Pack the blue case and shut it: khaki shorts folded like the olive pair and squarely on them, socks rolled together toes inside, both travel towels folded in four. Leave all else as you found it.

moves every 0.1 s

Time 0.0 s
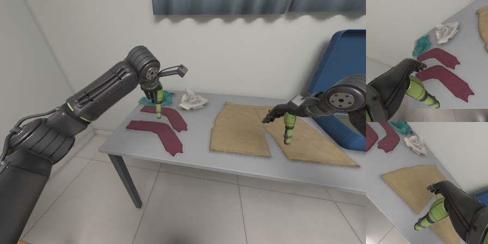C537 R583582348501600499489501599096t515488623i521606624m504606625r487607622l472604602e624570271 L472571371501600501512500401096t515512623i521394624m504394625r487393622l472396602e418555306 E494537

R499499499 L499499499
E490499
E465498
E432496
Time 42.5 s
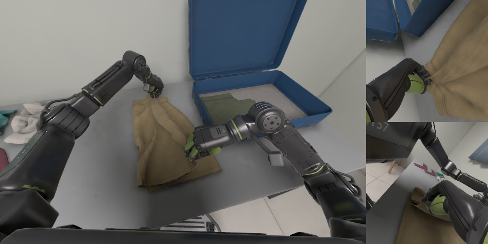C550 R507599299462592490408461489000t513551620i523554625m504558625r488552622l473554609e600603278 L457612392462591515417474450000t519455622i521440626m505444625r488449622l472448609e415573312 E501550

R519515502499501503500 L505503500499500505500
R519516502499501503500 L505503500499500505500
R518517502499501503500 L504503500499500505500
R516517503499501503500 L504503499498500505500
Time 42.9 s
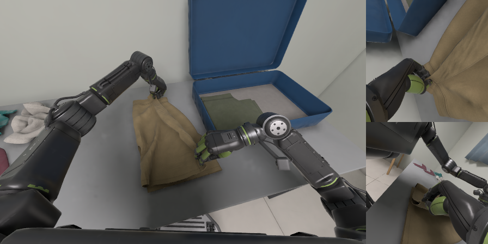C550 R515606300458590489410457491000t513551620i523554625m504558625r488553622l473554609e606604266 L459614392455588513420466451000t519455622i521440626m505444625r488449622l472448609e419572314 E501550

R515517503499501503500 L505503499498500505500
R512514502499501503500 L504502500499500504500
R509510501499501502500 L503502500500501503500
R504505500
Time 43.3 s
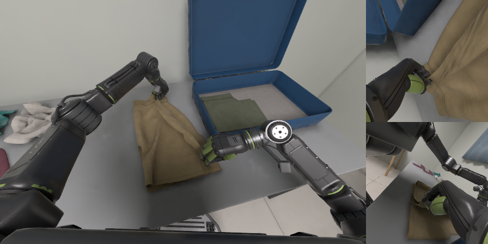C550 R519612301454588489412453492000t513551620i523554625m504558625r487553622l473554609e608605259 L460615392450586512421461452000t519455622i521440626m505444625r488449622l472448609e423571315 E501550

R501501499
L499499499500500500500
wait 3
L499499500
L498499500
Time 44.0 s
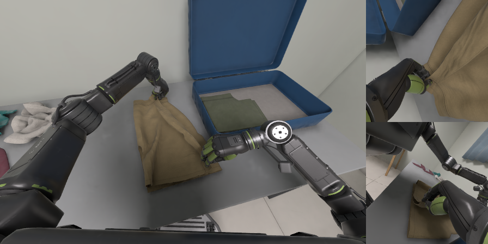C550 R520612301455588489412454492000t513551620i523554625m504558625r487553622l473554609e609605259 L460615392450586512421461452000t519455622i521440626m505444625r488449622l472448609e424571315 E501550

hold
hold
hold
R501501499 L500500499
R502504499 L502502500500500501500
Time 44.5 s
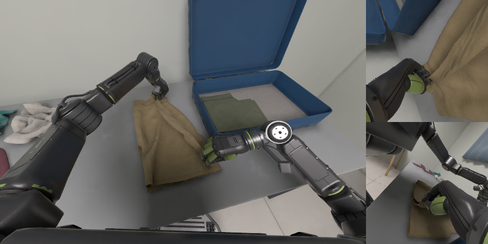C550 R520613301455588489412454492000t513551620i523554625m504558625r487553622l473554609e609605258 L460615392450586512421461452000t519455622i521440626m505444625r488449622l472448609e424571315 E501550

R504507499500500499500 L504504500
R506509499 L504505500499501501500
R506511499500500499500 L504506500499501501500
R506511499500501499500 L505506499499501502500
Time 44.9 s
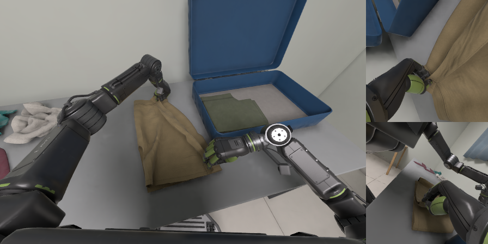C550 R522618301456589489411455492000t513551620i523554625m504558625r487553622l473554609e609605256 L463618393449585511421459454000t519455622i521440626m505444625r488449622l472448609e426572316 E501550

R506510499501501498500 L505506499
R506510499 L504505500500501501500
R505508499 L503504500500501501500
R503505500 L502503499
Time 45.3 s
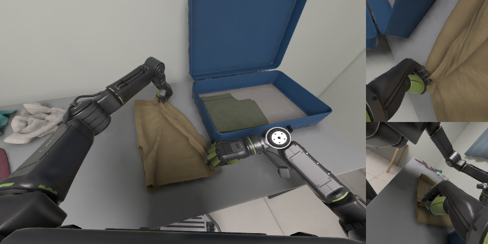C550 R525622301457590490410456493000t513551620i523554625m504558625r487554622l473554609e610605254 L464620393447584511422457455000t519455622i521440626m505444625r488449622l472448609e429572316 E501550

R501502499
R500500499
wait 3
Lt502465478
Rt506520489i497484493m501489496r500499499l500501500 Lt501474486i498523491m500510495r500499500l500499500
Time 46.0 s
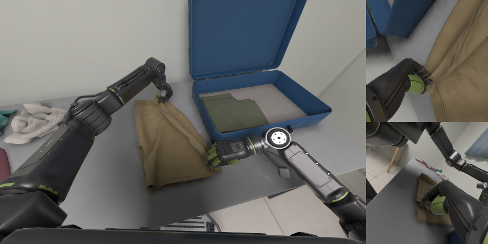C550 R525622302457590490410456493000t513551620i523554625m504558625r487554622l473554609e610605253 L465621393447584511422457455000t519455622i521440626m505444625r488449622l472448609e430572316 E501550

Rt503501500i498495498m500496499r500503500l500504500 L500499500t498493497i499511496m500503498r500495500l500495500
R500499499t502486504i498503500m500499500r500504499l500506500 Lt496508502i502504499m500498500r500493500l500493500
R501499499t503481505i499506501m500503500r500506499l500506500 L501499500t496513503i503500499m500495500r500491500l500492500
R502499499t504480505i499506501m500502499r500506499l500506500 L501499499t495513502i502500499m500496499l500494500
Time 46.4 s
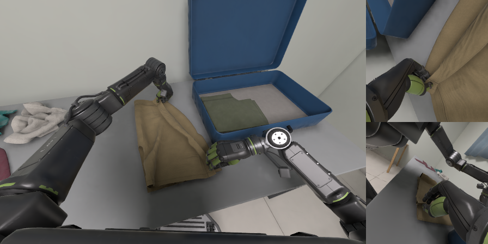C550 R525622301457590489410456493003t514540623i521558625m504558626r487558621l473560609e610605253 L465621393447584511422457455006t517462624i521441626m504441626r488442622l472441609e430572316 E501550

Rt502488501i500506500m500505499r500506500l500506500 L502499499t496512501i501496500m500495500r500494500l500494500
R501498500t500496500m500503500 L502498500t499505500i500497500
R502498500t499498499i500504499m500504500r500504501l500504500 L503498500t500503500i499495500m500496500r500495500l500495500
R503498500t499499500i500503500m500503500l500503500 L503498500t501500500
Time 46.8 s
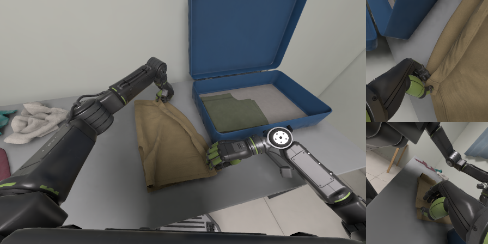C550 R526622302457590489411456493020t515529624i521564625m504564625r487565622l473567609e611604253 L466621393447584511422457455021t514472625i521435625m504436625r488435622l472433609e431572317 E501550

R503499500t500496500i500504500m500505500r500504500l500505500 L503499500t501503500i500495500m500496500r500496500l500495500
R503498500t500497500 L503498500i500497500
R503498500t500496500i500504500m500504500r500504500l500504500 L503498500t500504500i500496500m500496500r500496500l501496500
R503498500t500497500l500503500 L503498500m500497500
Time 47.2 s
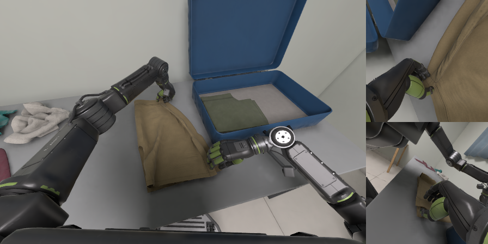C550 R528622302457590490410456493029t515525624i521569625m504569625r487570622l473572609e611603252 L468621394447584511422457455029t515475625i521431625m504431625r488430622l473429609e433572317 E501550

R503498500m500502500 L504498500l500498500
R504497500 L505497500
R505497500 L505497501
R506497500 L506497501
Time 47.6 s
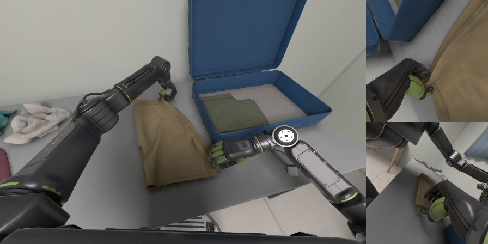C550 R530621302457590490411456493032t515523624i521570625m504570625r487571622l473573609e612602252 L470620394447584511422457455031t515476625i521430625m504430625r488429622l472427609e435571317 E501550

R507496500 L507496501
R507495500 L507495501
R506495500 L506495501
R505494500 L505494500
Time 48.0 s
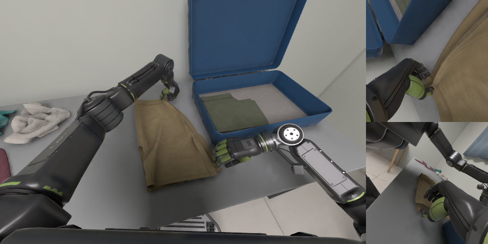C550 R533619303457590490411456493032t515523624i521570625m504570625r487571622l473573609e614601251 L473618395447584511422457455031t515476625i521430625m504430625r488429622l472427609e439570318 E501550

R504493499 L503493500
R502490498 L502490499
R502486497 L502487498
R502482496 L502483497
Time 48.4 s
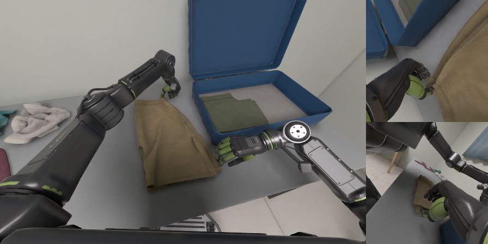C550 R535615302457590490411456493032t515523624i521570625m504570625r487571622l473573609e615599251 L475614395447584511422457455031t515476625i521430625m504430625r488429622l472427609e440568318 E501550

R502480495 L502481496
R501477494 L501478496
R501476494 L501477496
R501479495500499499500 L500480496499500500500
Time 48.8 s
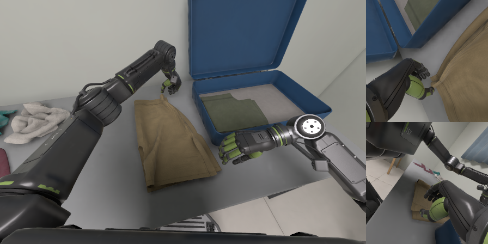C550 R536606301457590490411456493032t515523624i521570625m504570625r487571622l473573609e618595252 L476606394447584512422457455031t515476625i521430625m504430625r488429622l472427609e439564319 E501550

R500485496 L500486497
R499492497 L500492498
L499497498
R499499499
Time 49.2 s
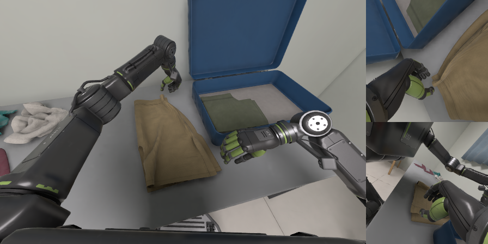C550 R536602300458590489410457492032t515523624i521570625m504570625r487571622l473573609e618593253 L476602393447584511422457455031t515476625i521430625m504430625r488429622l472427609e439562319 E501550

hold
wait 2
B498498505
B493494518
B487489536
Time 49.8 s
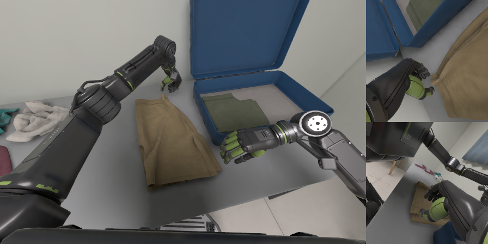C550 R536603299458590489410457492032t515523624i521570625m504570625r487571622l473573609e619593252 L476603393447584510422456456031t515476625i521430625m504430625r488429622l472427609e440562318 E501550

B481484550
B478480558
B478480559
B481482553
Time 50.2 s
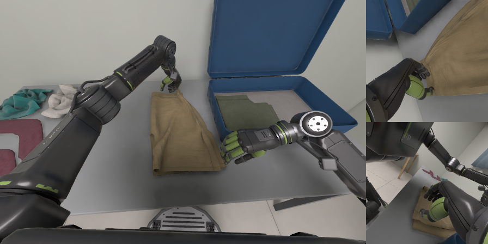C550 R536602300457590490410457492032t515523624i521570625m504570625r487571622l473573609e619593253 L476602393447584511422457455031t515476625i521430625m504430625r488429622l472427609e439562320 E501550

B486487539
B492493521
R498499501
hold
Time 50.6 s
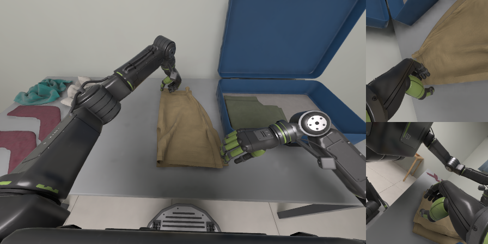C550 R536603300457590489410457492032t515523624i521570625m504570625r487571622l473573609e618594254 L475602393447584511422457455031t515476625i521430625m504430625r488429622l472427609e439562320 E501550

hold
hold
hold
hold
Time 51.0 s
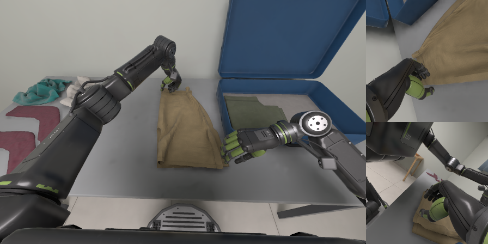C550 R536602300457590489410457492032t515523624i521570625m504570625r487571622l473573609e619593253 L476603393447584511422456456031t515476625i521430625m504430625r488429622l472427609e439562319 E501550

hold
hold
R497497501500503499500t500499500i500501500r500501500 L497497497500498498500t500501500m500499500r500499500l500499500
R495495503499507497500t500498500i500502500m500502500r500502500l500502500 L496495495501496496500t500502500i500498500m500498500r500498500l500498500
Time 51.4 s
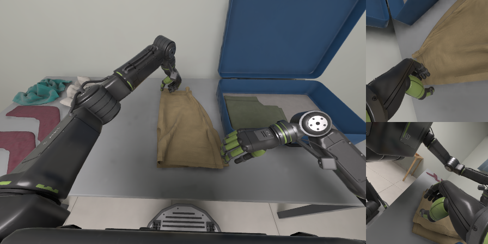C550 R536602300458590490410457494032t515523624i521570625m504570625r487571622l473573609e619593253 L476602393448585510422457455032t515477625i521430625m504430625r488429622l472427609e438563319 E501550

R492493506498511495500 L494493493501493493500
R490492509498514494500t500498500i500502500m500502500r500502500l500502500 L493492491501491491500t501503500i500497500m500497500r500498500l500498500
R490493511498515494500 L492492491501491491500m500498500l500498500
R491494512498515494500t500498500i500502500m500502500r500502500l500502500 L492493490501491490500t500503500i500498500m500498500r500497500l500497500
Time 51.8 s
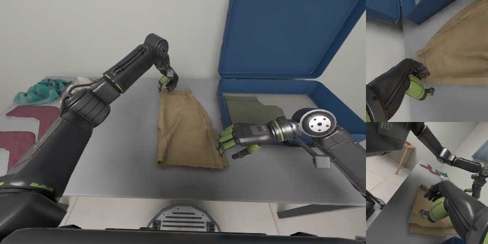C550 R533600303463593494407464510036t515521624i521572625m504573625r487573622l473575609e620590256 L474600390456589507423466446037t515479625i521427625m504427625r488427622l472425609e430565318 E501550

R492494513498515494500t500498500 L493495489501490490500
R492495514498515493500t500497500i500502500m500502500r500502500l500503500 L493495489501490490500t500503500i500498500m500498500r500497500l500498500
R492496515498515493500l500502500 L494496489500491491500t500502500m500498500
R492496515498515494500t500498500i500503500m500502500r500502500l500502500 L494496489500491491500t500502500i500497500m500497500r500498500l500498500
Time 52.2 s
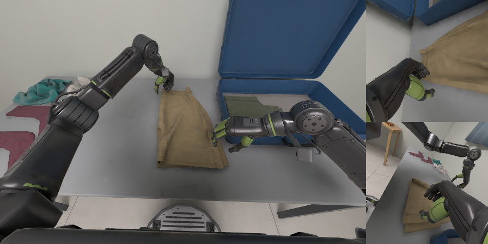C550 R530598311473596499409475534041t515518624i521575625m504575625r487575622l472578609e619588262 L471598385470595502428479434043t515482625i521424625m504424625r488423622l472422610e421570315 E501550

R493497515498515494500i500502500 L494497489501490490500i500498500
R494498516498515493500t500498500i500502500m500502500r500503500l500502500 L494497488501490490500t500503500i500497500m500498500r500498500l500497500
R495498517498516493500m500502500 L495498487501491491500t500502500
R496498518498516494500t500497500i500502500m500502500r500502500l500502500 L496499487501491491500t500502500m500498500r500498500
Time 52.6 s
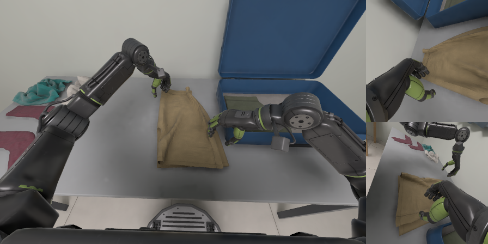C550 R528598318482598500418485554045t514517624i521577625m504577625r487578622l472580609e615588272 L470597380484599501436490424048t515485625i521421625m504422625r488421622l472419610e414575311 E501550

R497498519498515494500m500502500 L496499488501489492500
R497498519498515494500i500502500r500501500l500502500 L497499488501488495500
R498499519499515494500l500501500 L499500487500488497500
R499500519500516495500 L499501486500487498500
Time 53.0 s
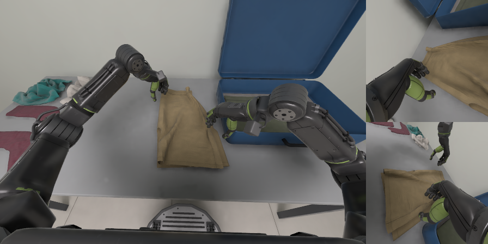C550 R527597327491600501431493572049t514515624i521579625m504579625r487579622l472582609e609588282 L469598375492600500449496414049t515485625i521421625m504420625r488420622l472419610e409579308 E501550

R500502520500516495500 L499503486500487498500
R500503522500516495500 L499504485501487498500
R499504524501515495500 L498505485501487498500
R499506525501515496500 L498506485500487499500
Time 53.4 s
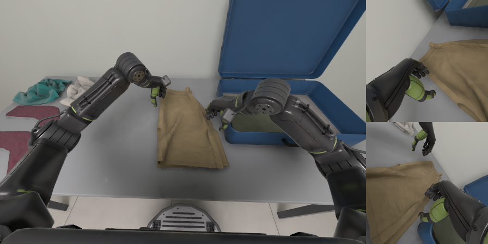C550 R528599337499600502450498587050t514515624i521579625m504579625r487579622l472582609e602588289 L469600369496600500467499405049t515485625i521421625m504420625r488420622l472419610e406582305 E501550

R500507525501516496500 L499507485500487499500
R501508526501516495500 L500507485500487498500e496506495
R501509528501516495500 L499508484500487498500
R502510527501515496500 L499508484500488499500
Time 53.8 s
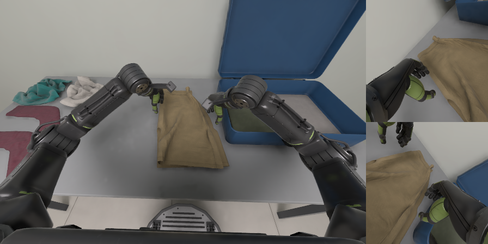C550 R528603349506600502472500596050t514515624i521579625m504579625r487579622l472582609e594589295 L469603363499600500487499401049t515485625i521421625m504420625r488420622l472419610e405585303 E501550

R502508523501513496500 L499508486500490499500
R502506516500509497500 L500505490501492499500
R500502508 L500502495
R500499501501501500500
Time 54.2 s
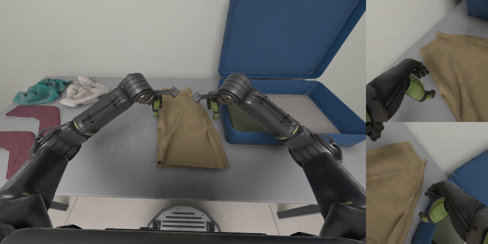C550 R529606356510599501486501599050t514515624i521579625m504579625r487579622l472582609e590589298 L469606359500600500498500400049t515485625i521421625m504420625r488420622l472419610e405588301 E501550

R500498499 L500499499
hold
R500501499 L500500499
R501507499500499499500 L501505498500498499500
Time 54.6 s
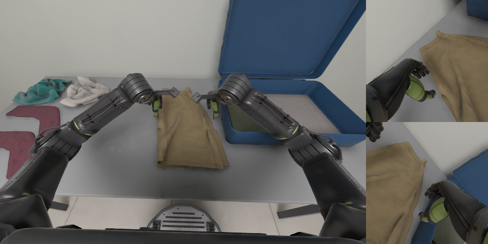C550 R529606356510599502486500599050t514515624i521579625m504579625r487579622l472582609e590589298 L469606359500600500498500400049t515485625i521421625m504420625r488420622l472419610e405588301 E501550

R503514499500497498500 L502511496500496499500
R504518499500496498500 L503514494500495499500
R503519499501496498500 L504515494500495499500
R503519499501496497500 L504515494500496498500
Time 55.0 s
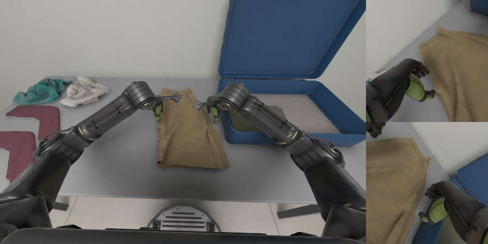C550 R530613356513599502482500598050t514515624i521579625m504579625r487579622l472582609e592591295 L470611357502600500504500400049t515485625i521421625m504420625r488420622l472419610e406592299 E501550

R503517499500497498500 L503513495500496498500
R502510499500498499500 L501508497
L501502498
hold
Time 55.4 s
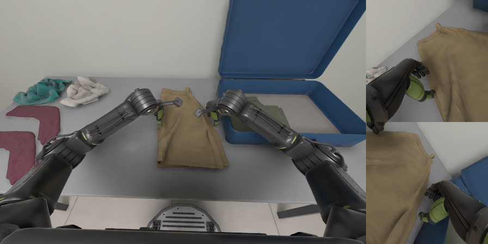C550 R531619356515599503478500597050t514515624i521579625m504579625r487579622l472582609e593593293 L471616356504600500509500400049t515485625i521421625m504420625r488420622l472419610e407594298 E501550

hold
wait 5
R499503500 L500504499500499500500
R499507500501501500500 L501509499
R499509499 L501512499
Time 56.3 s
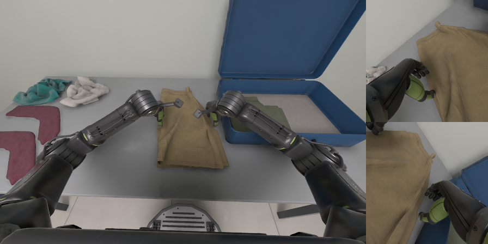C550 R531620356515599504478500598050t514515624i521579625m504579625r487579622l472582609e593594293 L471618356504600500509500400049t515485625i521421625m504420625r488420622l472419610e407595298 E501550

R499509499500502500500 L501511499500499500500
R499509499 L501511498
R498509499500501500500 L501510498
R499505499 L500506499
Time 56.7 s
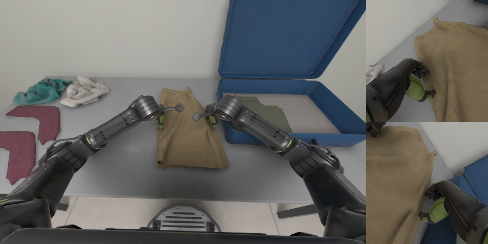C550 R531625356515599503480500598050t514515624i521579625m504579625r487579622l472582609e592596292 L472623356504600500510500401050t515485625i521421625m504420625r488420622l472419610e407597296 E501550

hold
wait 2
L500500499
R500501499 L500501499
R500502499 L500502499
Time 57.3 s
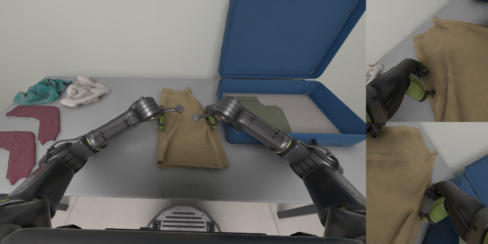C550 R531625356515599503480500598050t514515624i521579625m504579625r487579622l472582609e592596292 L472624356504600500510500401049t515485625i521421625m504421625r488420622l472419610e407598296 E501550

R500503499
R500502500 L500502499
R501502500
R500502499
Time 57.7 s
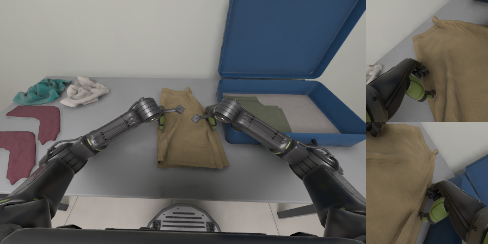C550 R531627357515599503480500598050t514515624i521579625m504579625r487579622l472582609e592597291 L472625356504600500510500401049t515485625i521421625m504421625r488420622l472419610e407598296 E501550

R500503499 L499501499500499500500
R500503500 L499502499
Rt501500500 Lm499499501
R501503499t501500500
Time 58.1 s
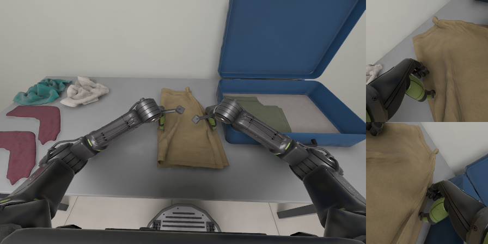C550 R531628357515599503480500598050t514514624i521579625m504579625r487579622l472582609e592597292 L472625356504600501511500401049t515485625i521421625m504422625r488420622l472419610e407598296 E501550

L499502500
Ri500500501 Lm499498501
L499502499m499497501
hold
Rt502500500
Lm499497501
Rt501504500i500497500m500499500r500494500l500493500 Lt501497499i500502500m500500501r500506500l500506500
Rt501509499i500495499m500498499 Lt501492499i500504500m500502500
R500503499t501518498i500490499m500495499 L499503499500500500500t501484497i500508499m500504499r500505500
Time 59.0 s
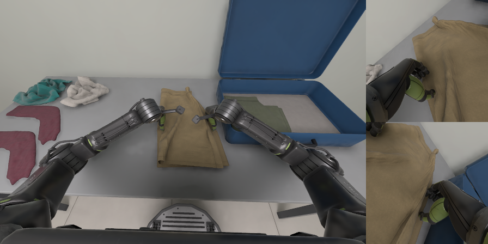C550 R531627357515599504480499598049t515515624i521578626m504579625r487576622l472578610e592597291 L472625356504600501511501401047t515484624i521422625m504422625r488423622l472422610e407598296 E501550

Rt502526494i500485497m500493498r500497500l500498500 Lt502476495i500513498m500507499r500503500l501502500
Rt503527492i499483496m501491498r500497500l500497500 L499502499t502478494i500514497m500507499r500504500l501503500
Rt502514496i499488498m500493499r500494500l500495500 L499502499500500500500t501490498i500509499m500506500r500505500l500505500
Rt500503500i500495500r500496500 Lt499501501i500503500r500506500l500506500
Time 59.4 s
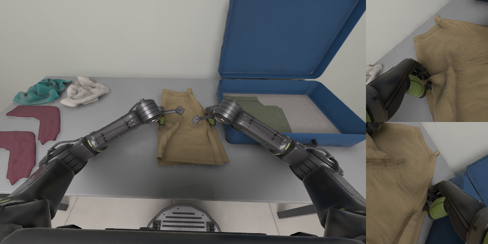C550 R531628357515599504480499598008t517543618i520563623m504569623r487570622l472572609e592597291 L472625356504600502511502401011t517460619i521436623m504431623r488430622l473427610e407599295 E501550

Rt499490504i500502501m500501501r501500500l501500500 Lt499506503i500500501m500503501r500506500l500506500
R502502499t498481506i500508502m500505502r500504500l500504500 L500502498t499507503i500499501l500505500
Rt498480505i500509502m500505502r500505500l500505500 L500503498t499506502i500498501r500503500
Rt499485503i501510502 Lr500503500l500503500
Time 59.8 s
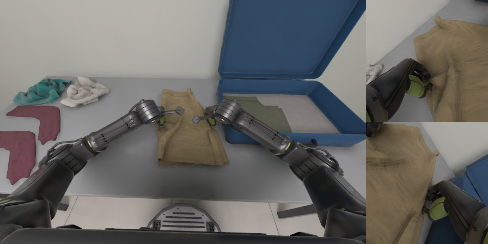C550 R531628357515599504480499598026t515529623i520567625m504572625r487572622l472574610e592597291 L472625356504600503511502401017t516466622i521436624m504432624r488435622l472434610e407599295 E501550

R501503499t500488501i501509501 Lt499504502
Rt500491501i501508501
Rt501492501 Lt500504501i500498501
Rt501495501i500504501m500499500r500498500l500499500 Li500497501m500501501r500499500l500499500
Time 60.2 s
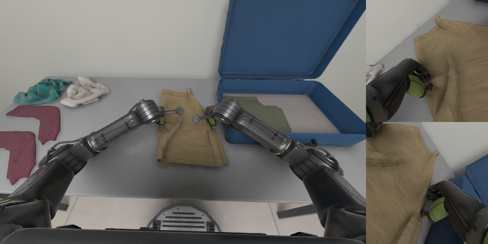C550 R531627357515599504480499598037t514521624i521573625m504573625r487574622l472575610e592597291 L472625356504600503511502401019t516468623i521435625m504432624r488437622l472436610e407599295 E501550

R501503498t501503500i500500501r500494500l500494500 Lt499507501i500496501m500499501r500496500l500495500
Rt501509498i500496499m500498499 Lt499509501i500494501m500497501r500492500l500492500
R500503499t501513497i500493498m500497499r500496500 L500503498t499508501i500494501m500496501r500492500l500492500
Rt501508499i500495499r500498500l500498500 Lt500508501i500494501
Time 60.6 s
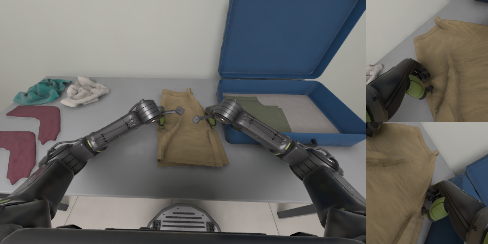C550 R531628357515599504480499598026t515529623i521569624m504571624r487568622l472570610e592597291 L472625356504600502511502401026t515473624i521432625m504431625r488430622l472428610e407599295 E501550

Rt500502500i500499500m500499500 Lt500508501i500494501m500496501
R501502499t500498501r500498500l500498500 L499503499
Rt500497501i500500501m500499501l500498500 Lt500507500i500495500m500496501
R501503499t500497501 L499502499t500504500i500497500m500498501r500501500l500501500
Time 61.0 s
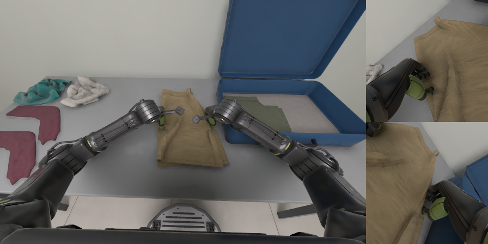C550 R531628357515599504480499598023t515530623i521568625m504569625r487565622l472567610e592597291 L472625356504600502511502401033t515478624i521429625m504430625r488428622l472426610e407599295 E501550

Rt500495501i500501501m500500501r500502500l500502500 Lm499498501
Rt500495501i500501501m500499500r500504500l500504500 L500503499t500495500i500502500m499500500r500506500l500505500
Rt500494501r500503500 Lt502479495i500510498m500505499
R501503498t500495501 Lt504465488i500518495m500509497
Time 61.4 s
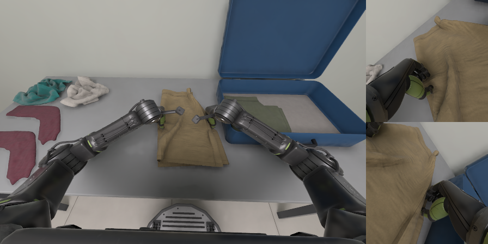C550 R531627357515599504480499598026t515527624i521567625m504568625r487569622l472571610e592597291 L472625356504600502511502401017t516466622i521435624m504432624r488434622l472431610e407599295 E501550

Rt500495501 Lt504467486i500518494m501510497r500503500l500503500
Rt501502500i500499500m500499500r500494500l501494500 Lt502482492i499512496m500508498r500504500l500505500
Rt501509498i500496499m500498499 Lt500493498i499509498m500505500
Rt502515496i500492498m500496499 L500503499t499498500i500506499m500503500r500504499l500504499
